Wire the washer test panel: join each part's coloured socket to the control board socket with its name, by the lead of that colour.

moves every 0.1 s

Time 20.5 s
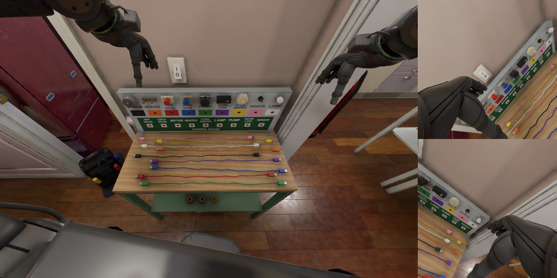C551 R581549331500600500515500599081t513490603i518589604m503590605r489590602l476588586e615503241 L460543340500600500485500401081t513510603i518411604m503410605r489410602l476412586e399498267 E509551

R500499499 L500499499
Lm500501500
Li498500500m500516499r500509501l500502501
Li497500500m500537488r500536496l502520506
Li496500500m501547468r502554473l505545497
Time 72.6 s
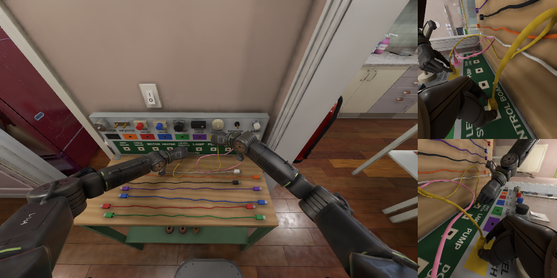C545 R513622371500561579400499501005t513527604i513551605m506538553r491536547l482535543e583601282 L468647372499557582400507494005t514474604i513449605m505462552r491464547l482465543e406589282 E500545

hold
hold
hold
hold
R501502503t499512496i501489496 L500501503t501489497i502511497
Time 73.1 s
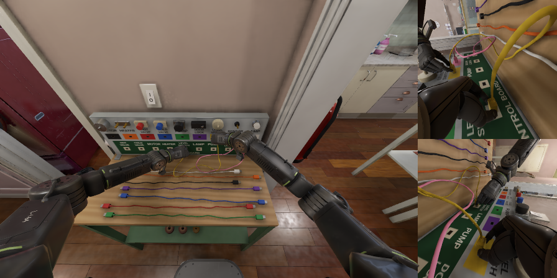C545 R513622372500561579400499501005t514526604i514551605m506538553r491536547l482535543e583601283 L468647372499557582400507494005t514474604i513449605m505462552r491464547l482465543e407588283 E500545

R501502501t499500500i499500500 L500501501t499500500i500501500
R501502500t500499500i500501500 L500501500t500501500i500499500
R501502498t500498500i500501500 L500500498500501500500t500502500i500499500
R501501492499500500500i501502500 L500500492498502502500t500502500i500499500
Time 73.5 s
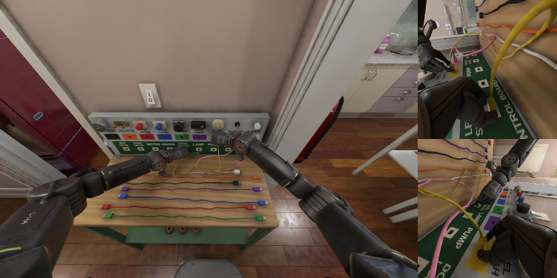C545 R513623370500561579400499501009t513524604i514553605m506538553r491536547l482535543e583601280 L468647371499557582400507494009t514476604i513447605m505462552r491464547l482465543e406588280 E500545

R501499484498500499500t500499500 L500498484495504503500
R500498480497499499500t500499500 L500499479493505505500
R500499480497499499500 L500498479493506505500
R500500486m500499502r500500501l500500501 L501500485494504504500
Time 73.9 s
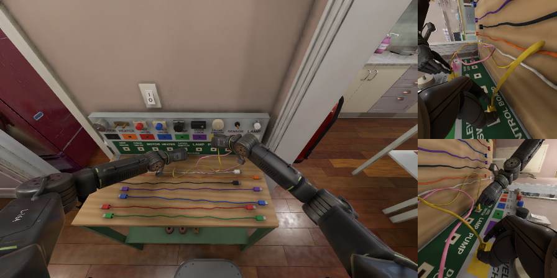C545 R513623364500564577400500500011t513523604i514554605m506538553r491536547l482535543e586602278 L467647365501563578400501500010t514477604i513446605m505462552r491464547l482465543e403584281 E500545

Rt500499500i499501500m500499504 Li500499500m500501503r500500501l500501502
R501500497499500500500i499502500m499500505r500498505l500498504 Lt499501500i499498500m500501506r500502505l500501503
Ri499502500m499500505r500499503l500499503 Lm500501507r500501504
Ri499501500m500500505r500498504l501498503 Ll501501504
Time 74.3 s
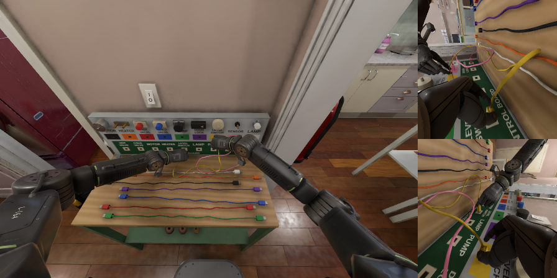C545 R513623363500564576400500500012t513522604i513556605m505537559r491534551l481534547e586602277 L467647364500565576400500501011t513478604i512444605m506464559r491466551l481466546e403581282 E500545

Rm500500502r500498503l501499503 Li500499500m500500504r500502503
R500499499m500500502r500499503 Lm500500502l501501503
Rt500502500i500498500m500500502r500500503l500500502 L501499498t500498501i501503500m500500503r500500504l500500502
R500499500t500504500i500496500r500501502 L501498498t500496501i501505500r500499503
R500498500501501500500 L501498498501501501500i500505500l500500501
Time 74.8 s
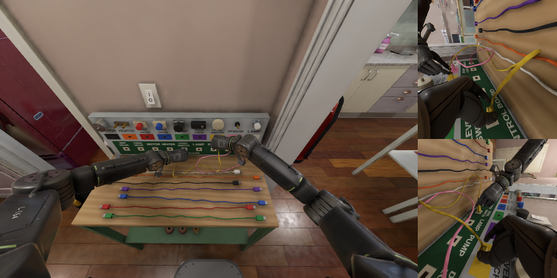C545 R513623363500564576400500500010t513524604i513555605m505537562r492533555l482533549e586602277 L467647364501565576400500501009t513476605i513446606m506464562r491466555l482467550e403581282 E500545

R500498501t499503500i500496500 Lt500494500i500505500
Rt499503500i500496500 L501498499t499494500i500505500
R500499501500500500500t500503500i501496500 L501499500500500500500t500494500i501506500
Rt500503500i500495500 Lt500494500i501506500
